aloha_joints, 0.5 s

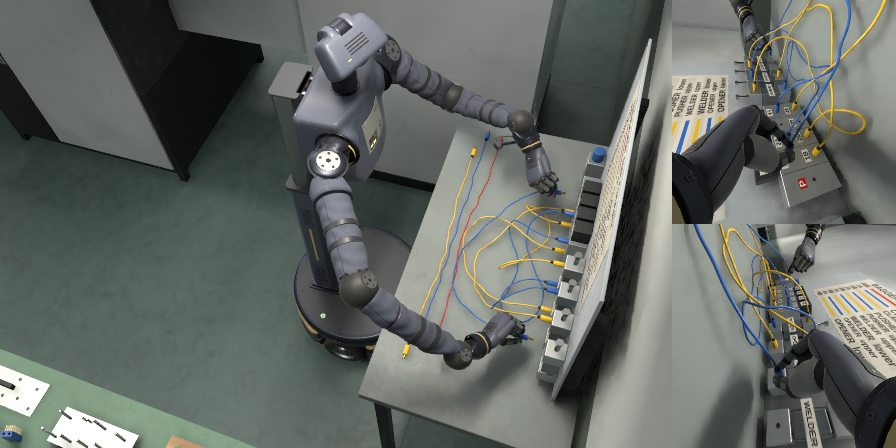R joints 78 59 -119 63 24 48 12, 632 -372 63, 72 22 -66, 5 93 37, 2, tips 16 34 124, 16 58 126, 7 44 65, -10 42 58, -22 42 52. L joints 37 23 -33 98 48 -59 -68, 635 75 130, 72 1 -69, -1 100 0, 2, tips 16 -35 124, 16 -58 127, 7 -45 64, -10 -43 57, -22 -42 51. Torso joints 744. Base. Camera 582 -1163 1689, -27 50 -82, 94 34 -11
[0.642, 0.398, -0.580, 1.707, 0.841, -1.037, -1.192, 0.02, 0.016, -0.035, 0.124, 0.016, -0.058, 0.127, 0.007, -0.045, 0.064, -0.010, -0.043, 0.057, -0.022, -0.042, 0.051, 1.367, 1.037, -2.077, 1.104, 0.418, 0.836, 0.202, 0.02, 0.016, 0.034, 0.124, 0.016, 0.058, 0.126, 0.007, 0.044, 0.065, -0.010, 0.042, 0.058, -0.022, 0.042, 0.052, 0.744, 0.000, 0.000, 0.000]

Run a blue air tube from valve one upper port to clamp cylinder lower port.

[0.674, 0.371, -0.601, 1.547, 0.928, -0.958, -1.338, 0.00, 0.016, -0.043, 0.122, 0.017, -0.049, 0.124, 0.007, -0.045, 0.064, -0.010, -0.043, 0.056, -0.021, -0.041, 0.051, 1.241, 0.912, -2.011, 0.906, 0.510, 0.985, 0.200, 0.00, 0.016, 0.042, 0.122, 0.017, 0.048, 0.123, 0.007, 0.045, 0.065, -0.010, 0.042, 0.058, -0.021, 0.042, 0.052, 0.744, 0.000, 0.000, 0.000]
